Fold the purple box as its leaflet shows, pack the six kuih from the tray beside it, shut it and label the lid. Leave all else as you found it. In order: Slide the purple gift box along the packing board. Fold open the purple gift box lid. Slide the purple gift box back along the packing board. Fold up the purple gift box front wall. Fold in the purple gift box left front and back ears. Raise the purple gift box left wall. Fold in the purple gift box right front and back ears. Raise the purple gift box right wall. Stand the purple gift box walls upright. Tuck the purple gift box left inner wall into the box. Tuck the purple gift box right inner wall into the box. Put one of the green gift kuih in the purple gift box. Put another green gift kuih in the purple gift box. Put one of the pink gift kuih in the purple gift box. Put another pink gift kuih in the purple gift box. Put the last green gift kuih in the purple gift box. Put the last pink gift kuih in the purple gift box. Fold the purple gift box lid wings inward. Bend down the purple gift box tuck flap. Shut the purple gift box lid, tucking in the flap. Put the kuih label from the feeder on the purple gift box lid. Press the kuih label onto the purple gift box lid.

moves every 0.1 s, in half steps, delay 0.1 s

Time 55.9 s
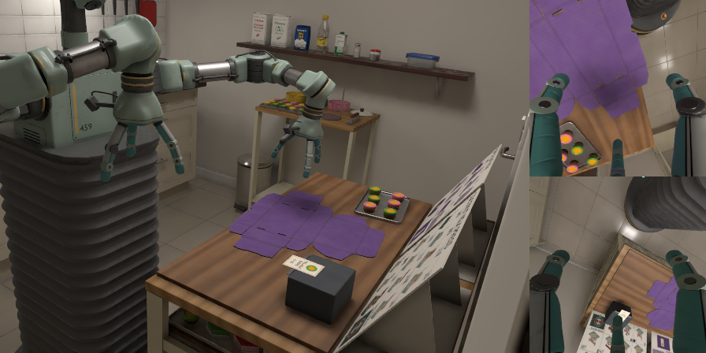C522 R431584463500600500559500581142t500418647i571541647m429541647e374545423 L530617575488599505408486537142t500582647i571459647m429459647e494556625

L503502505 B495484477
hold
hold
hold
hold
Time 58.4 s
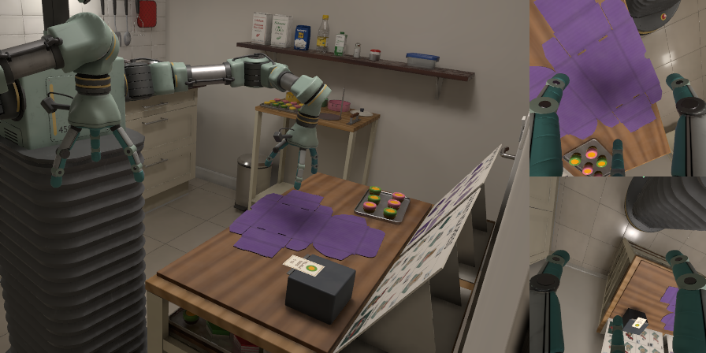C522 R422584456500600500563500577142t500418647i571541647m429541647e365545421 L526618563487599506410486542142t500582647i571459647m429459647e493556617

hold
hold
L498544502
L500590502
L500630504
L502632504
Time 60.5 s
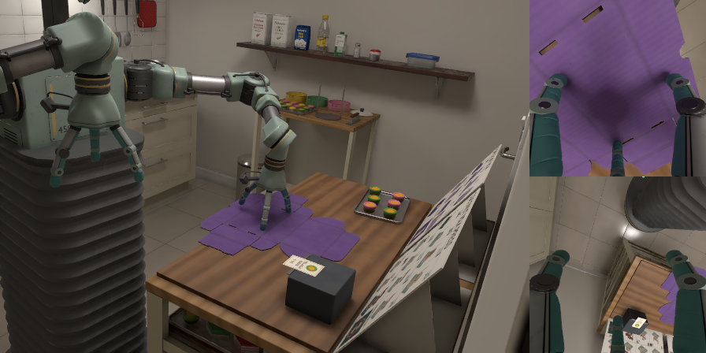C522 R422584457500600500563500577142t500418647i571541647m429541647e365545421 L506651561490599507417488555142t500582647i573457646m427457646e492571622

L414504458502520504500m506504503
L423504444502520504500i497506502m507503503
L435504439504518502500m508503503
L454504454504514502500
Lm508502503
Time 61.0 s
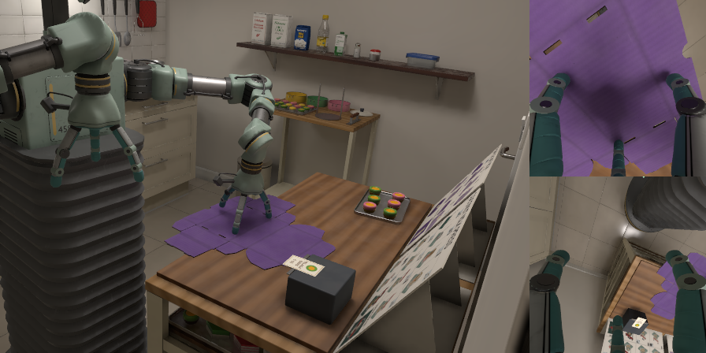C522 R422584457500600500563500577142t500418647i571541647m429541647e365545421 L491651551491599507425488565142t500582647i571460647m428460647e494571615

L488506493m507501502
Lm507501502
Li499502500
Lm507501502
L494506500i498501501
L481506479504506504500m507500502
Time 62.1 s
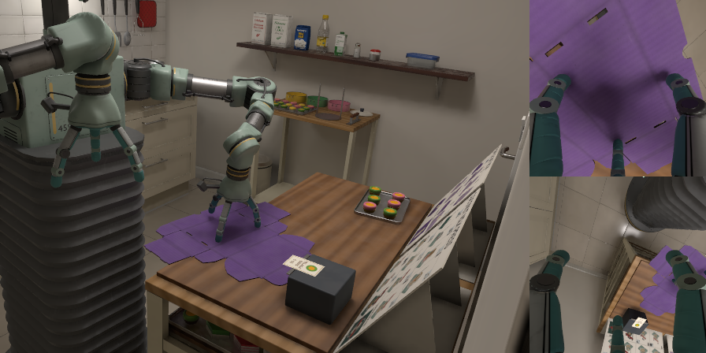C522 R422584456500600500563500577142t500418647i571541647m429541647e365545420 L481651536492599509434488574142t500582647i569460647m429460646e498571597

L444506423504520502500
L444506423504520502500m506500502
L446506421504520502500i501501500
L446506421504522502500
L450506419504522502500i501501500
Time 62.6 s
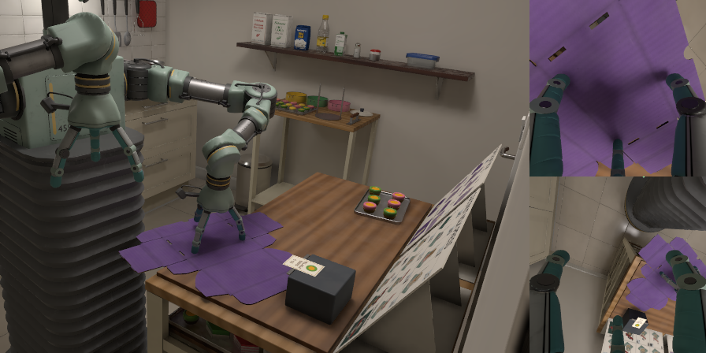C522 R422584456500600500563500577142t500418647i571541647m429541647e365545420 L470651519493599510445488583142t500582647i570459647m429459647e497572576

L454506420504522502500
L466506416504522502500i501500500m506499503
L476506413504522502500
L491506409502520500500
L498506412502520500500m507499502
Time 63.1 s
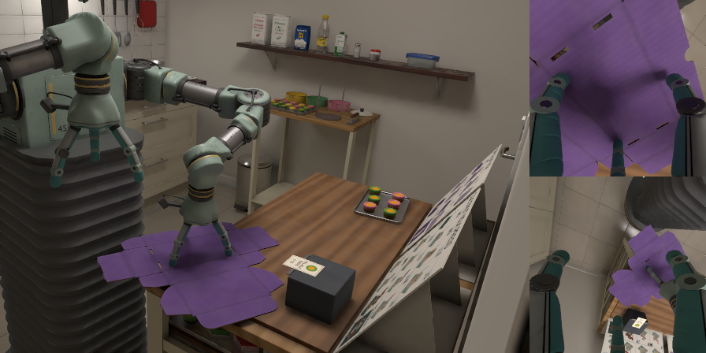C522 R422584456500600500563500577142t500418647i571541647m429541647e365545420 L464651500495599511458487590142t500582647i571461647m429459647e492572556

L501506438i501498499
L502506468i500498499m506499501
L498506494504504502500i499497500
Li499497500m506498500
Li498497500m505497500
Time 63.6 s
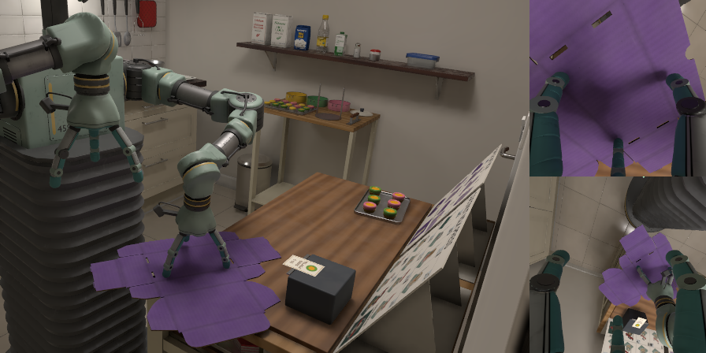C522 R422584456500600500563500577142t500418647i571541647m429541647e365545420 L464651492496599512464487592142t500582647i573460646m430460647e489573549

E498501
L498504502502500502500 E483506
Li498498501 E456517
Lm506497502 E425528
Li497498501 E406535
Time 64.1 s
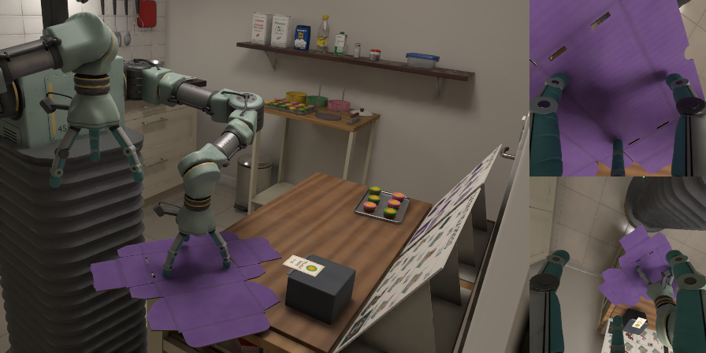C522 R422584456500600500563500577142t500418647i571541647m429541647e365545420 L464651492495599512464487592142t500582647i572459646m429460646e489573549

E409534
Li497499500 E434524
hold
hold
hold
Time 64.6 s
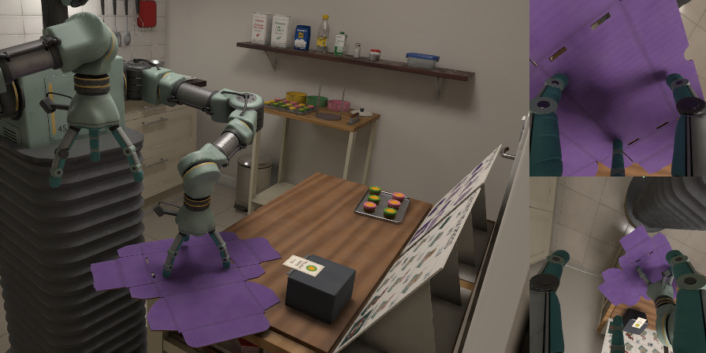C522 R422584456500600500563500577142t500418647i571541647m429541647e365545420 L464651492496599512464487592142t500582647i572458646m429459647e489573549

L501504502m506497501
Li496500501
Li496500502
R499500503500498500500t500502500i498499500m502499500 Lt500497500i494502502m506499501
R493512514512478503500t500511500i491495500m509495500 L501482502t500489500i488506501m511505500
R485528531527452508500t500512500i490494500m510494500 L499454503t500488500i488507501m511506500
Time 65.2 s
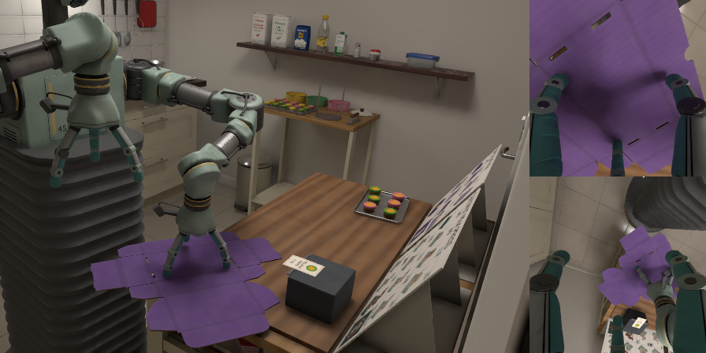C522 R421584457499600501561499579139t500422647i567539647m433539647e365545420 L464650492495599512464487592141t500577647i569460646m432459646e489573549

R479538546542432510500t500510500i491495500m509495500 L502440504501502508500t500490500i489506500m510507500
R476538554547426508500t500507499i491495499m509495499 L501446506496504517500t500493500i491506500m509507500
R473532558551426502500t500506500i491495500m509495500 L502468510492506527500t500495500i491506500m510507500
R475528559553428497500t500505500i491494500m510494500 L505484511488506533500t500495500i490506500m510506500
R477522558557430491500t500506500i490494500m510494500 L505494511486506539500t500495500i491506500m510506500
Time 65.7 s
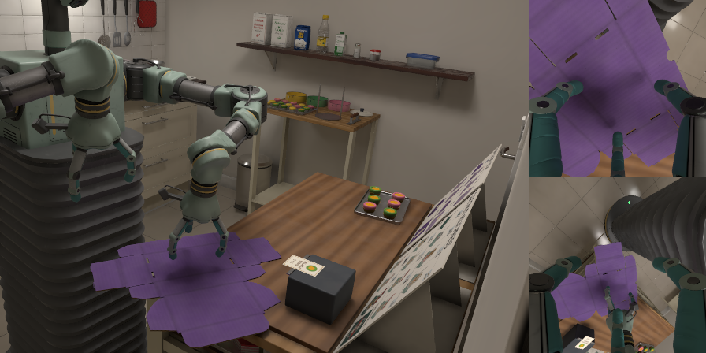C522 R417592467488595529519474595109t500435647i553531647m447531647e365554419 L464642493485598510468486594108t500565647i553470647m448470647e491569553

R479518557560434487500t500507500i490494500m510494500 L507496510484504539500t500493500i490506500m510506500
R478510555564438481500t500508500i490494500m510494500 L506498513482504538500t500492500i490506500m510506500
R479504557567442478500t500508500i490494500m510494500 L506498513478502536500t500491500i490506500m510506500
R482498554568448471500t500508500i490494500m510494500 L504498514476502534500t500491500i490506500m510506500
R486492552570452465500t500508500i489494500m511494500 L503498512476500535500t500491500i489506500m511506500
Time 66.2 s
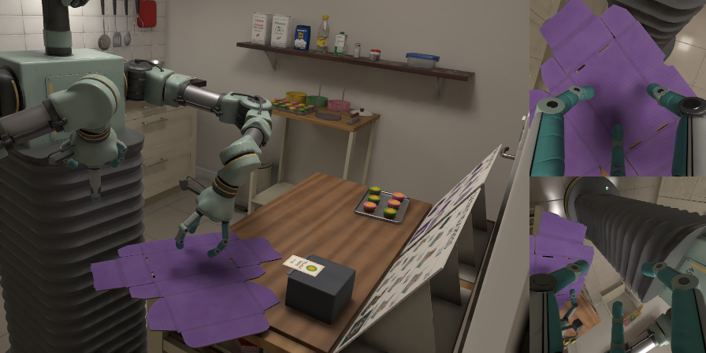C522 R412594480477576561471435570078t500447647i539522647m462522647e364569418 L465641494458591498474490596078t500553647i538478647m462479647e494577564

R490488548572460460500t500510500i489494500m511494500 L504498514473500533500t500490500i489506500m511506500
R493482544573466457500t500512500i489494500m511494500e496592515 L503500512472498532500t500488500i489506500m511506500
R499478538574474455500t500512500i489494500m511494500 L504500514469496529500t500488500i489506500m511506500
R504474533573480451500t500512500i489494500m511494500 L501500513467492525500t500487500i488507500m511506500
R509472526573490447500t500512500i490494500m507496500 L502498514466490523500t500487500i488507500m511506500
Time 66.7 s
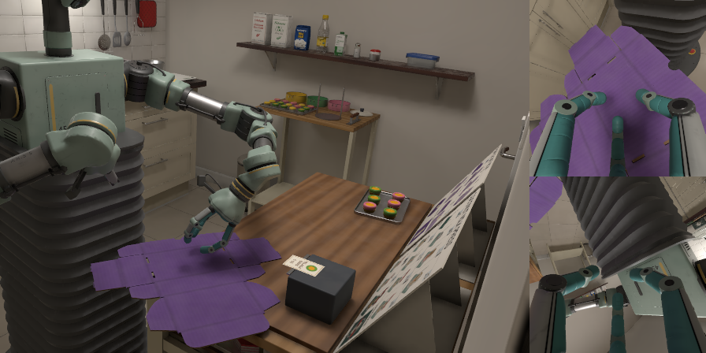C522 R411590491476539589432428513039t500465647i521512647m479512647e362592421 L466641496436574478473506596038t500534647i520488647m480488647e494590579

R513470520572498445500t500513500i495497500m505497500 L502498514465488520500t500487499i489506499m511506499
R518470512571508443500t500513500i496498500m504498500 L503498516464486518500t500487499i494503499m505503499
R524470505569516444500t500502499i495497498m505497498 L500498515463484514500t500487500i496502500m504503500
R533472495565528444500t500509496i486492493m515491493 L500498515464482511500t500495500i497502499m502501499
R537474486560536443500t500503499i499499499m501499499 L499498513464480507500t500492496i486508493m514508493
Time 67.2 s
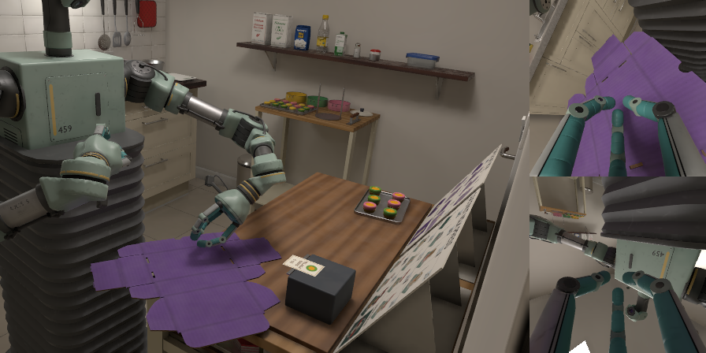C522 R415583493487500599409460488019t500478646i513508646m486508646e359608427 L466641498431558456463525590011t500516647i511494647m489494647e492599592

R543480475555546446500t500509497i493496496m507496496 L500498515465478504500t500496500i499500500m501501500
R547488467551552447500t500512495i488493492m512493492 L500498515467476499500t500492497i491505495m508505495
R551498456544562450500t500512495i486492491m514492491 L499498513475480498500t500503502i503497502m497497502
R554508448537570455500t500495504i509506505m492506505 L499498507484486498500t500501501
R556520439529576461500i509507505m491507505 L497498503491494500500
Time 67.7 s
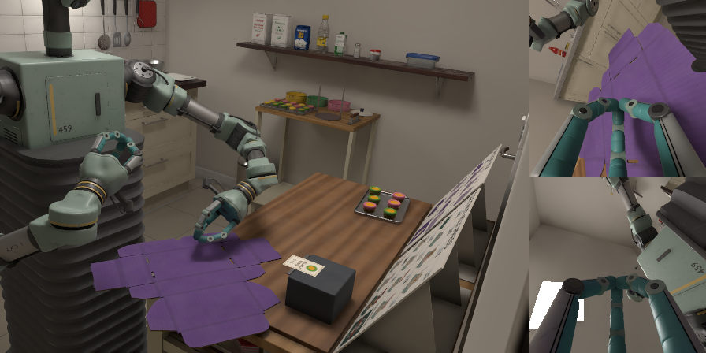C522 R427579486516462591402500517000t500490642i506502642m494502642e353627439 L467640501439544433450544575003t500512646i507496646m492496645e486607607

R557534431522580466500 L498498501
R556550423513584475500
R553564420505588482500e470562581
R547582417496590491500
R541598414488590498500
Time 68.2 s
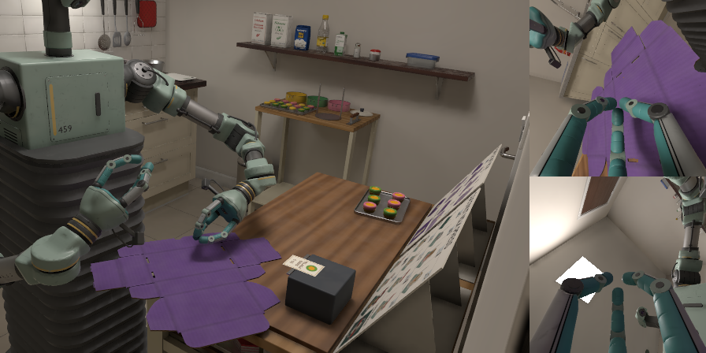C522 R442590467559445559437516576017t500483647i514508646m486508646e345644458 L467640501441542431448545572006t500511646i509495647m490495647e485608609

R531616415480586509500
R521628419475582517500
R507640425469574524500
R497646434465566530500 L497498499
R484650444461556536500
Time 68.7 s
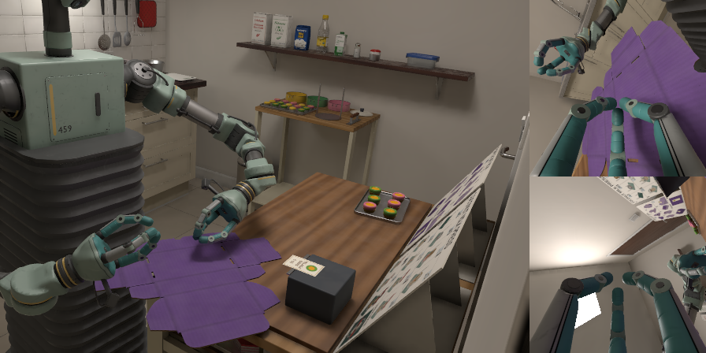C522 R447616450588460526484527595017t500483647i514508646m485508646e336650469 L467640501441542431448545573006t500511646i509495647m490495647e485608609

R475650452461548541500
R471650464468536536500
R475646478477524527500
R484642489487512516500
R493634499
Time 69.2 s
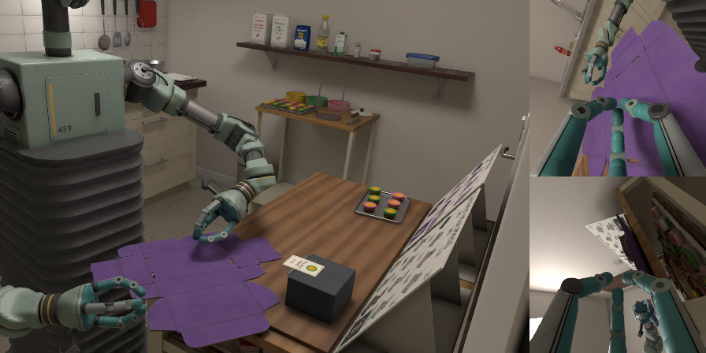C522 R443650441599487504502548588017t500483647i514508646m485508646e326652476 L467640501441542431448545573006t500511646i509495647m490495647e485608609

R498598501
R499552503
hold
hold
hold
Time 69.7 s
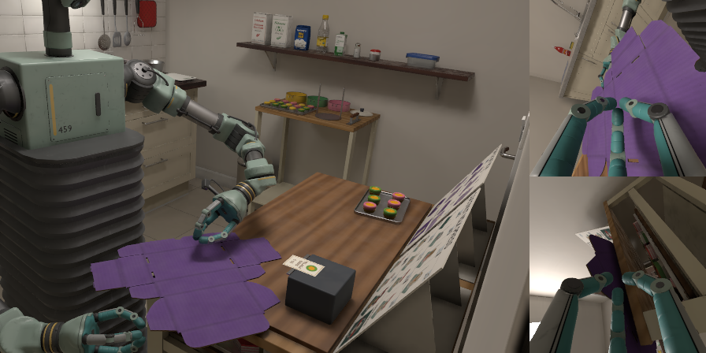C522 R443666441599489504502549587017t500483647i514508646m485509646e331654481 L467640501441542431448545573006t500511646i509495647m490495647e485608609

hold
hold
R497494499
L498498501
hold
hold
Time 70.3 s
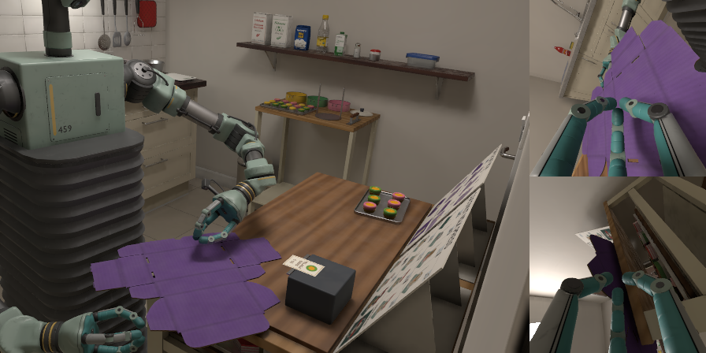C522 R442666441599490504502549587017t500483647i514508646m485509646e330654481 L467640501441542431448545573006t500511646i509495647m490495647e485608609

R528498503 L495532504
R556496504 L493564505
R581496506497500499500 L493572505502500499500
R584496507 L496550502
R582496508 L498526501
R575486507 L498516501
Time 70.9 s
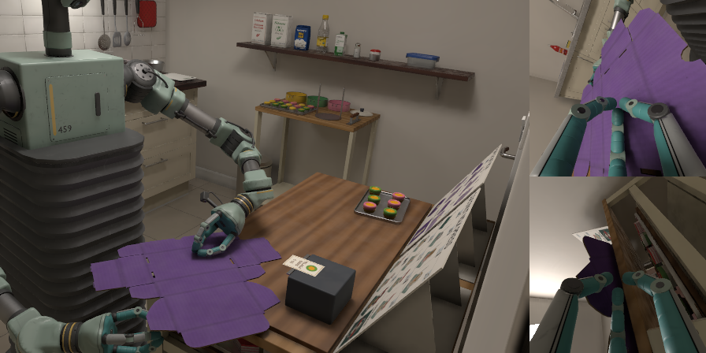C522 R454666441599489504502550586017t500483647i514508646m485509646e340654480 L466651501441542432448545573006t500511646i509495647m490495647e482614608

R552456499500500504500e538490481 L496512502
R531422491500496509500e498484455 Lt500501501m496502501
R513396490500484515500e473470412
R510388493499472518500e472450375 Lt500503502m495503501
R506390508498464520500m498498500
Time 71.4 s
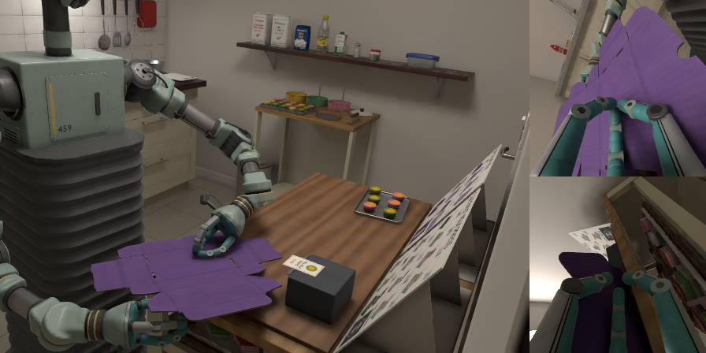C522 R465653441599495509495551586017t500483647i514508646m487510646e345649467 L466651501441542431448546572003t500508645i509495647m494492646e482614608

R501396522497460523500 Lt500504503m494504502
R493400540495460524500 Lt500505503m493504502
R488404553493460525500m497499501 Lm492505502
R482414569492462523500 Lt500506503
R477426578492464521500 Lm491506502
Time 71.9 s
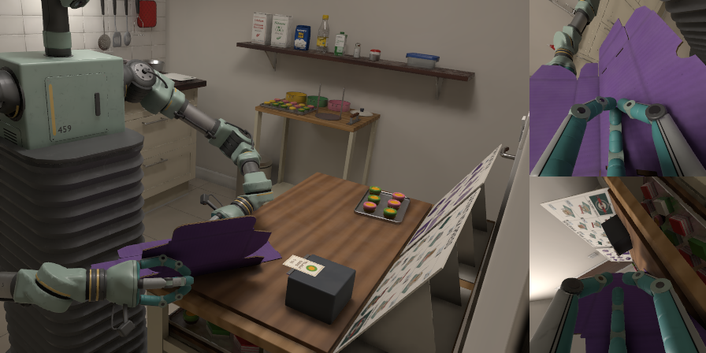C522 R465634447594510534466551579016t500483647i514508646m486508646e343635446 L467651501441542431448546573003t500508646i509495647m494492646e482614608

R471442589489464520500 Lt500507503
R467456595489464520500 Lm490506502
R462474599486464519500 Lt500508502m490506501
R460490600486466519500m499501500 Lm489507501
R459508601485472520500
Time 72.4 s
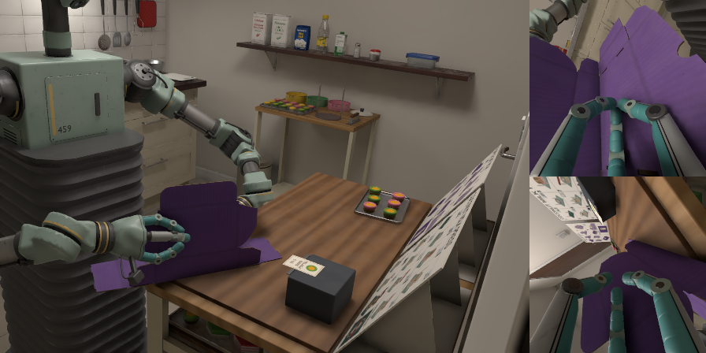C522 R459622467578527556439549562017t500483647i514508646m485507647e344623434 L467651501441542431449546572004t500509646i509495647m493494646e482614608

R458522599483480521500m499502500 Lm488506502
R461536591482488519500 Lt500507503
R466542578484494518500 Lm487505503
R478532551488498512500m499503501 L495512504
Rm500501500 Lm486505503
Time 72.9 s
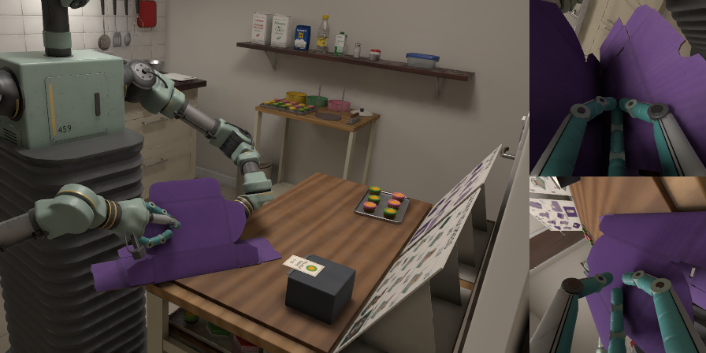C522 R450628487565545562424545546017t500483647i515508646m485508646e347620432 L467651501441542431449546572004t500510646i509495647m493495646e482614608

Rm501500500
Ri500504501m501499500 Lt500508504m485505503
hold
Ri499505501 Lm484505503
Ri499506501
hold
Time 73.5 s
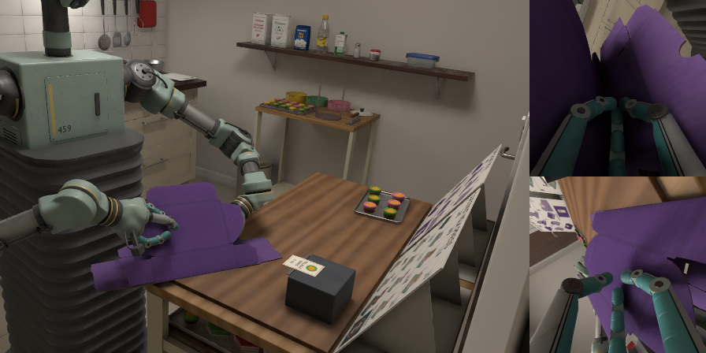C522 R449630490563549560423545545017t500483647i515505646m485509647e348620432 L467651501441542431448546572004t500511647i509495647m492495646e482614608

Ri499507501 Lm484505503
Lm483505503
Ri499507500
Ri499507500
Ri499508500 Lm482505503
Ri500508501
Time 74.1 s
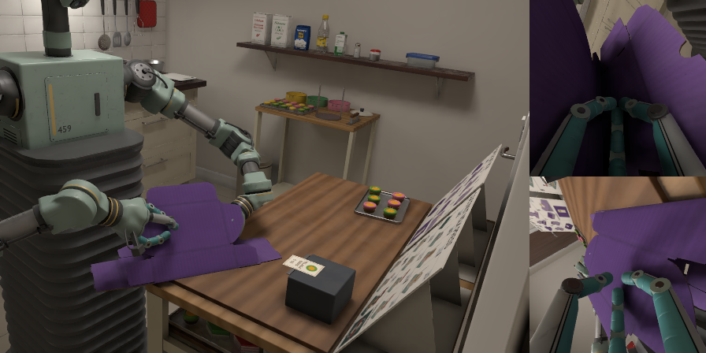C522 R449630490563549560423545545017t500483647i514507646m485509647e348620432 L467651501441542431448546572005t500511647i509495647m492495646e482614608

hold
Lm482505503
Lm481505503
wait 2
Lt500507502
Lm480505503
hold
Ri501508502
hold
Lm479504504
